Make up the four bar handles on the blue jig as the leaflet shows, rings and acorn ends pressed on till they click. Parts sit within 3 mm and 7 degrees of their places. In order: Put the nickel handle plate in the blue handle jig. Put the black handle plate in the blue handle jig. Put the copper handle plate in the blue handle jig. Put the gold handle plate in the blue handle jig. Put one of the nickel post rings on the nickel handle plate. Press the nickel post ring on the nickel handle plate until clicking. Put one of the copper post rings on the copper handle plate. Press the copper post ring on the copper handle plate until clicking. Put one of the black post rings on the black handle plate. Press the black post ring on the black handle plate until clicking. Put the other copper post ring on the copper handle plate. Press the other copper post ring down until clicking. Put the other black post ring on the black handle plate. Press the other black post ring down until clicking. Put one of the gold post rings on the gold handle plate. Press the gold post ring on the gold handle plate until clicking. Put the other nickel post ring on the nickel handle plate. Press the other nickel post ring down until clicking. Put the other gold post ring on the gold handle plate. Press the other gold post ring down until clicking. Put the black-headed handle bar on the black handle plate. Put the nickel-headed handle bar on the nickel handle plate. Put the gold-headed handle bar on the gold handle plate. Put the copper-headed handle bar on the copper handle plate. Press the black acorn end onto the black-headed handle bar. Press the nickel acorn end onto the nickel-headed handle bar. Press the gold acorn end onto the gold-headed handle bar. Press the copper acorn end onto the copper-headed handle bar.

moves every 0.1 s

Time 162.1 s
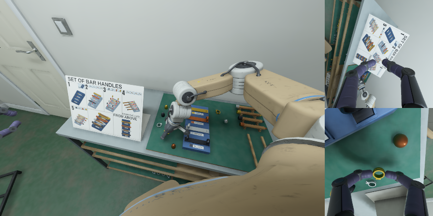C548 R507642331482597514440501420025t500479630i500520630e569555332 L391569300522567571466436569014t500516646i500485647e364523199 E474549

B485480554
B487484545
B492491527
hold
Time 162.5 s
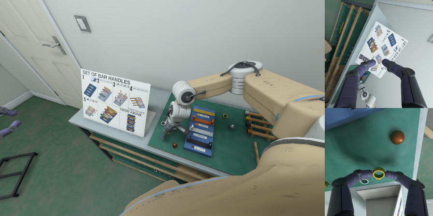C548 R506642331482597514440500420025t500479630i500520630e567555333 L390568301521566572466436569014t500516646i500485647e364524197 E474549

hold
hold
hold
hold
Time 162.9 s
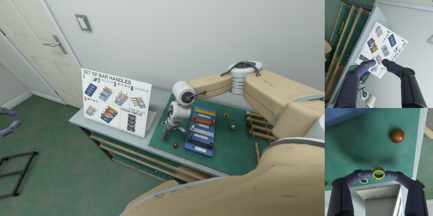C548 R507642331482597514440501420025t500479630i500520630e568555333 L390569300522567571466436569014t500516646i500485647e365523196 E474549

hold
hold
hold
R503489501
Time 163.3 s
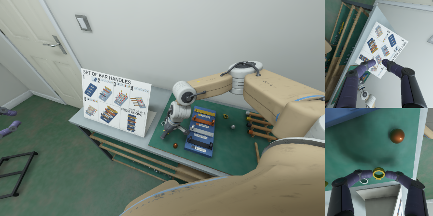C548 R507642331483598514440500420025t500479630i500520630e568555333 L390569301522567571466436569014t500516646i500485647e365523196 E474549

R504479502499502501500
R504478502494509504500
R504482502488517506500
R505481504481526510500
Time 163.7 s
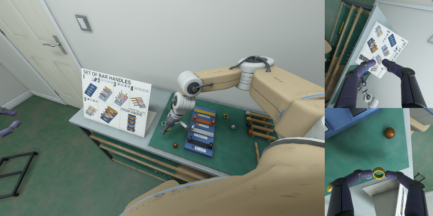C548 R508634332478597506428487432025t500479630i500520630e573552333 L390569301522567571466436569014t500516646i500485647e365524196 E474549

R507479505476532512500t500501499
R512477509472538514500t500502499i500496498
R517477513469543516500i500495498
R522482517468544516500t500503498i500495497
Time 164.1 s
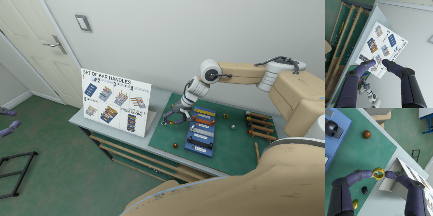C548 R512625336456589486411454492025t500479630i500520630e590551328 L390569300522567571466436569014t500516646i500485647e365524196 E474549

R526489519468544516500t500504498i500494497
R527496521469542517500i500493497
R528500521470541517500t500504498
R529501520472538517500t500505498i500493497
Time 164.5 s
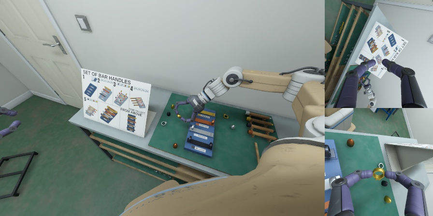C548 R522623345428568486440449562024t500479629i500519630e607553318 L390569301522567571466436569014t500516646i500485647e365524196 E474549

R528501519475536517500e526501476
R527501519477533516500
R527501519479531517500
R527501519481529517500
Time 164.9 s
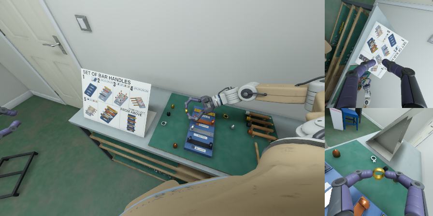C548 R533623354412548504487467594024t500479630i500519630e616554309 L390569301522567571466436569014t500516646i500485647e365523196 E474549

R526501519483526517500
R525501519486522516500
R525502519488520515500
R523503518490517514500
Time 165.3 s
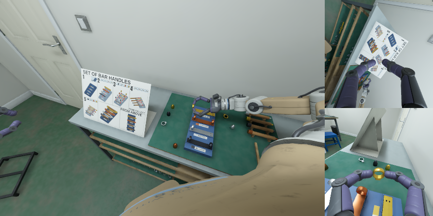C548 R543623363408532524521488597024t500479630i500519630e619558304 L390569301521567571466436569014t500516646i500485647e364523196 E474549

R521505516492513512500
R517507512495509509500
R513510509496506506500
R509513507498504504500
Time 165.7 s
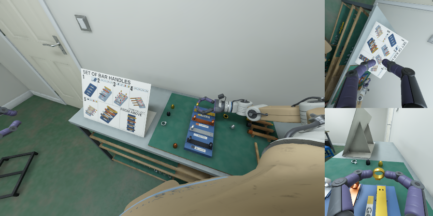C548 R550626368408523532532499595024t500479630i500519630e617566301 L390569301521567571466436569014t500516646i500485647e364523196 E474549

R507516506499502502500t500504499i500494498
R504517503t500503499i500496499
R502514501t500502500i500497500
R500508500i500497499
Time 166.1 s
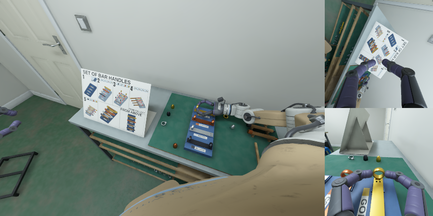C548 R552633370408522532533500594025t500479630i500520631e612573302 L390569301521567571466436569014t500516646i500485647e365523196 E474549

hold
R500499499
hold
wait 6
R499498499
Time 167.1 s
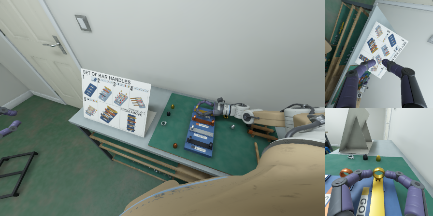C548 R552633370408522533533500594025t500479630i500520630e611574302 L390569301521567571466436569014t500516646i500485647e364523196 E474549

hold
R499498499
hold
hold
R501499498503500500500
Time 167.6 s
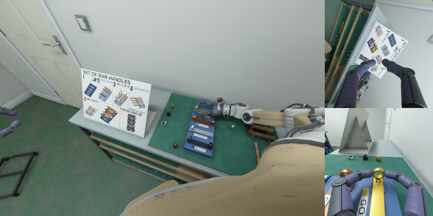C548 R551633370408522533533499594025t500479630i500520630e611574302 L390569301521567571466436569014t500516646i500485647e365523196 E474549

R501500498506499500500
R500501498505499500500
R499501499
R500502499
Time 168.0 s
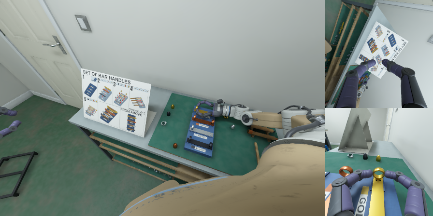C548 R551634370408520533533494594025t500479630i500520630e610576302 L390569301521567571466436569014t500516646i500485647e364523196 E474549

R500501499
R500500499
hold
hold
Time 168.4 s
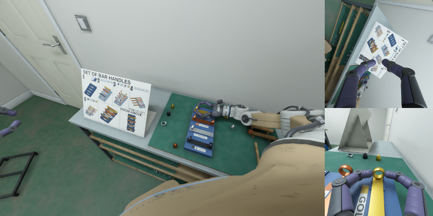C548 R552635370408520533533494594025t500479630i500520630e609576302 L390569301521567571466436569014t500516646i500485647e365523196 E474549

Rt500502499i500497499
R500499499501500501500t500501500i500499500
Rt500499500i500501500
R500498499t500497500i500503500
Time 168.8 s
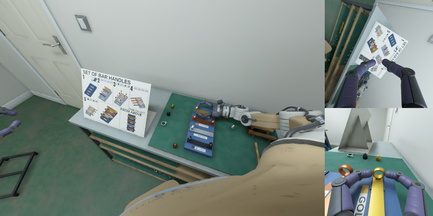C548 R551635370408519533533494594027t500478631i500521631e609577302 L390569301521567571466436569014t500516646i500485647e365523196 E474549

R500493499
R499488499499500500500
R497486500496501501500
R496487501494502502500t500507500i500495500
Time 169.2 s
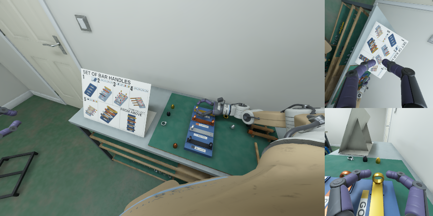C548 R551631370408520533534498594030t500476630i500523631e611574301 L390569301521567571466436569014t500516646i500485647e364523196 E474549

R497491501
R499495500i500495500
Rt500503499i500495500
R500498499500500500500i500495500
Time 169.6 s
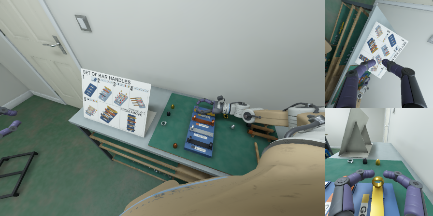C548 R550630371408520534534500594016t500483630i500516631e613572301 L390569301521567571466436569014t500516646i500485647e365523196 E474549

R500499499t500502500i500495500
R500500499t500503500i500495500
R500500499t500503500i500495500
R500501499t500504500i500495500
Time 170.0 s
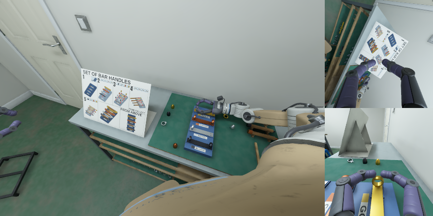C548 R550630371408520534534500594007t500487630i500510631e612573301 L390569301521567571466436569014t500516646i500485647e364523196 E474549

R500502499t500504500i500495500
R501503498t500504500i500495500
R501504498t500502498i500495497
R501505499t500508493i500485489
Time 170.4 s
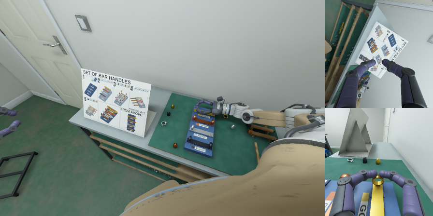C548 R550631371408519534534500594002t500489630i500508631e612574302 L390569301521567571466436569014t500516646i500485647e365523197 E474549

R501505499t500515488i500477480
R502505498t500516488i500476480
Rt500515491i500478484
hold
R503504498i500479484
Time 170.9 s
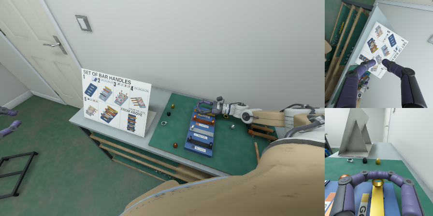C548 R550631371408520534534499594000t500492627i500503627e612574302 L390569301522567571466436569014t500516646i500485647e365523197 E474549

R502499498t500507495i500487490
R501494499499500500500t500494500i500505499
R501489499t500485504i500519503
R500486499t500495503i500511504
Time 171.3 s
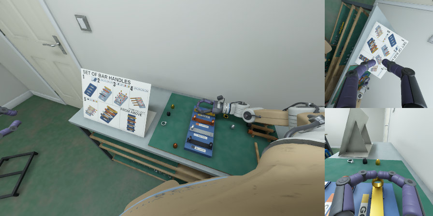C548 R550629371408520533534500594006t500486628i500508628e613572301 L390569301521567571466436570014t500516646i500485647e364523196 E474549

R499483497t500488502i500518503
R496480496500499500500t500487500i500515501
R492482496501496499500
R487486494502493499500
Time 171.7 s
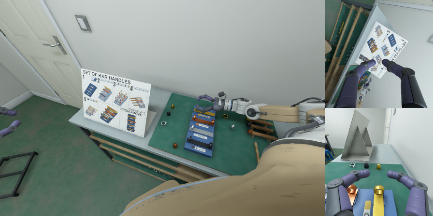C548 R548622370407521532532500595040t500471630i500527631e616566302 L390568301521567571466436569014t500516646i500485647e364523196 E474549

R481492491503490497500
R475494489504487495500
R470496487507482492500
R467496486510478490500
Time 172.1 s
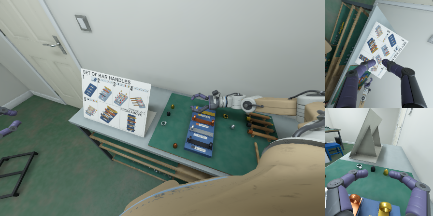C548 R538620365405525516514492599044t500469630i500530631e614563307 L390569301521567571466436569014t500516646i500485647e364523196 E474549

R467497486513475488500
R466496486517472486500e473479534
R465496486521469484500
R465496486525468482500
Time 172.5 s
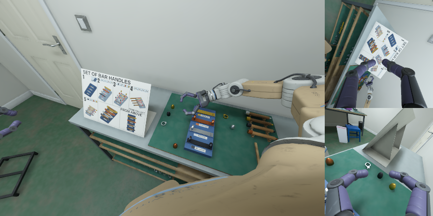C548 R524620359410542488474470592044t500469630i500530631e604556319 L390569301521567571466436569014t500516646i500485647e365523196 E474549

R464496485528466481500
R465497485531465480500
R467503485534464478500
R469511485537463477500
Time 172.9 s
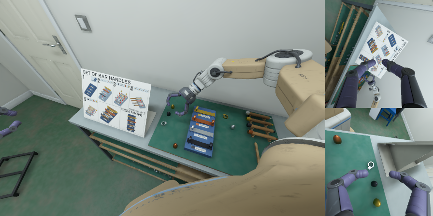C548 R511621353436573475426452547044t500469630i500530631e588543330 L390569300521567571466436569014t500516646i500485647e365523196 E474549

R476519488538464476500e445474517
R482525491538465475500e440479513
R488526493535469476500e440485508
R493524494530474479500
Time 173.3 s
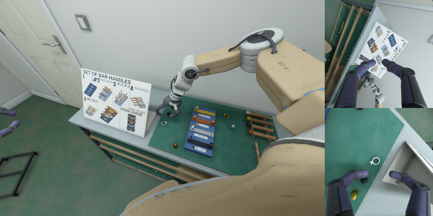C548 R504632350474597498405474482044t500469630i500530631e567534335 L390568300521567571466436569014t500516646i500485647e365523196 E474549

R495520495524480483500
R496517495518486488500e465513497
R497518496510493494500e481518498
R499519497
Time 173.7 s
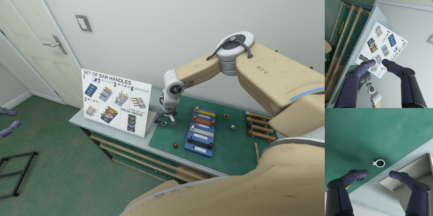C548 R503640350490597520409499458044t500469630i500530631e553538335 L390569301522566572466436569014t500516646i500485647e365524196 E474549

R500514498
hold
R501500498500500500500
R501499498
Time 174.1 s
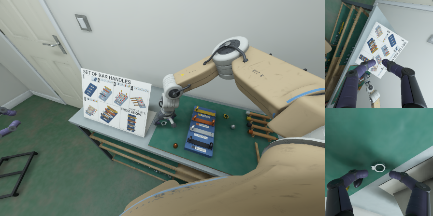C548 R502643349490597521409500458044t500469630i500530631e551540334 L390568300521567571466436569014t500516646i500485647e365523196 E474549

hold
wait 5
R502499500
hold
hold
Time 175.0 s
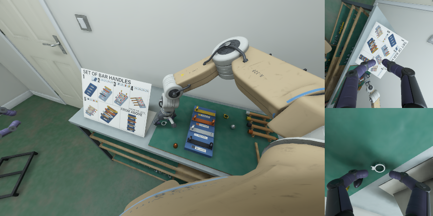C548 R502644349490597521409500458044t500469630i500530631e552540334 L390568300522567571466436569014t500516646i500485647e365523196 E474549

hold
R502503500500502500500
R503507500500504500500
R502510499
R502509499t500507500i500494500
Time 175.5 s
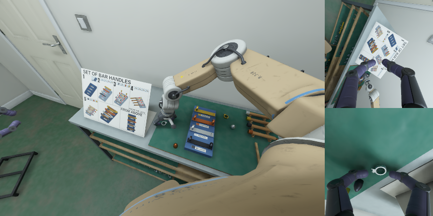C548 R503646349491597521408500461044t500469630i500530631e551542334 L390568300522567571466436569014t500516646i500485647e365523196 E474549

R501507500
R501504500t500506500i500494500
Ri500495500
Rt500497500i500499500
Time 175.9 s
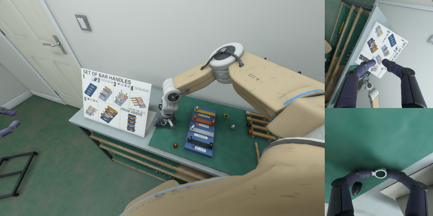C548 R503648350491597521408500461032t500476630i500525631e551544334 L390568301522567571466436569014t500516646i500485647e365523196 E474549

Rt500499499i500497499
Rt500502499i500494498
Rt500504498i500492497
Rt500503499
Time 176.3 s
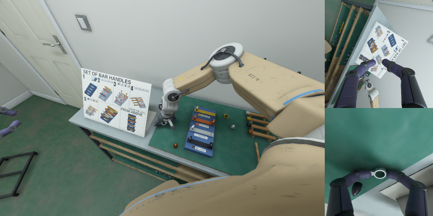C548 R503648350491597521408500461030t500476629i500522629e551544334 L390568301522567571466436569014t500516646i500485647e365523196 E474549

R502500499t500505499i500492498
Rt500504499
hold
R502497499t500504499
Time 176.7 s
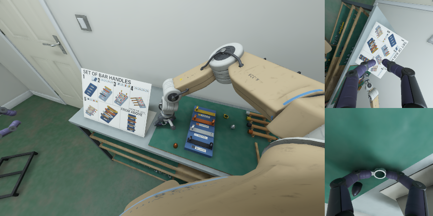C548 R503648350491597521408500461029t500476629i500522629e551544334 L390568300522567571466436569014t500516646i500485647e365523196 E474549

R503493499
R505488497500498500500
R507486495500495500500t500503499i500496499
R511491491500488500500t500502499i500499500
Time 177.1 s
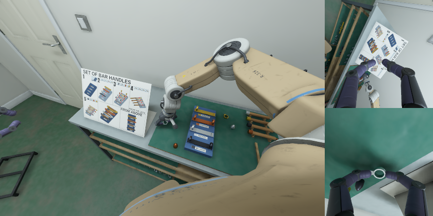C548 R505644348490597521410500456029t500476630i500521630e553541334 L390568300522567571466436569014t500516646i500485647e365523196 E474549

R515498489499483500500
R515501488499482500500e521505501
R514503490500485500500i500497499
R512507491500491500500t500503499i500496499
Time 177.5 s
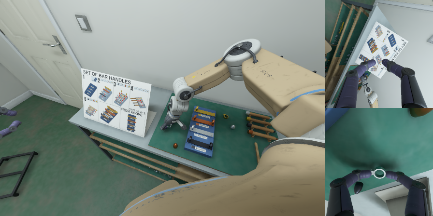C548 R510646344486598517423500436029t500476630i500522630e561542335 L390569300522567571466436569014t500516646i500485647e365523196 E474549

R510509492t500502499i500498499
R506507495
R503504498
hold
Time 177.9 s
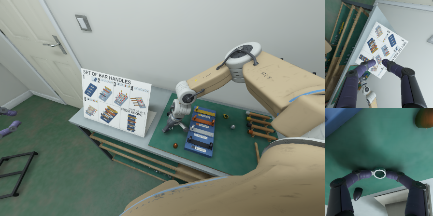C548 R512648342486598517424500435029t500476629i500522630e563544335 L390569300522567571466436569014t500516646i500485647e365524196 E474549

R501501499i500496499
Ri500495499
Rt500503499
R501499500i500494498
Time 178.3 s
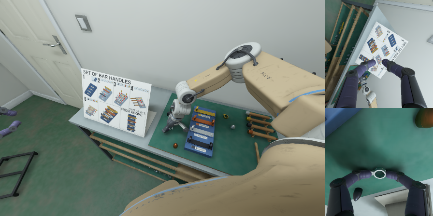C548 R512649342486598517424500436029t500476629i500522630e563544335 L390569301522567571466436569014t500516646i500485647e365523196 E474549

hold
hold
hold
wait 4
R501499499
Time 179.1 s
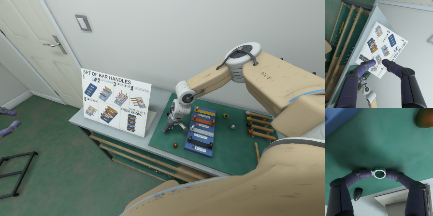C548 R512648342486598517423500436029t500476629i500522630e563544335 L390569301522567571466436569014t500516646i500485647e365523196 E474549

Rt500502499i500497499
R501500499t500499500i500501500
Rt500498500i500502500
Rt500495501i500504500
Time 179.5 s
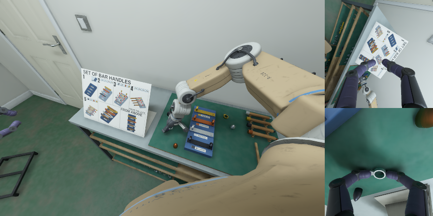C548 R512649342486598517423500436032t500474629i500523630e563544335 L390569301522567571466436569014t500516646i500485647e365523196 E474549

R502496499t500493501i500507500
R501492499t500499501i500503501
R501489499500503501500t500502500
R501490499499508500500
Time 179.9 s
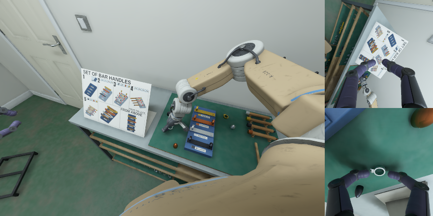C548 R512646342486598517422500438038t500472630i500527630e564543335 L390569300522567571466436569014t500516646i500485647e365523196 E474549

R501492500498516499500t500502500i500499500
R500495500497523499500
R500497499497530499500
R500497499497536499500
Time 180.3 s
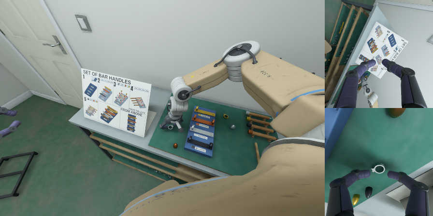C548 R512644342493598517405499470036t500474630i500526630e561543335 L390569300521567571466436569014t500516646i500485647e365523196 E474549

R500497499498540499500e479505498
R500497499499543498500
R500497499500542498500
R500497499501542498500
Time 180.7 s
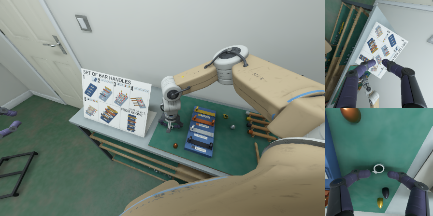C548 R512644342504599516402501522036t500474630i500526630e553545334 L390569300521567571466436569014t500516646i500485647e365524196 E474549

R500497499502539498500e479503496
R501498499503536498500e478497496
R501498500504530499500
R501498500504523499500
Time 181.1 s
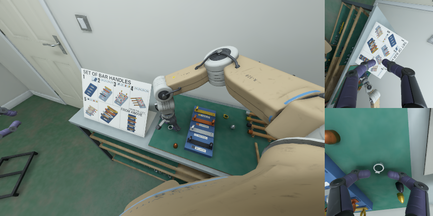C548 R512643342515598515429501570036t500474630i500526630e546545333 L390569300521567571466436569014t500516646i500485647e365523196 E474549

R501500498502514499500
R502503497501506499500
R501503498500502500500
hold
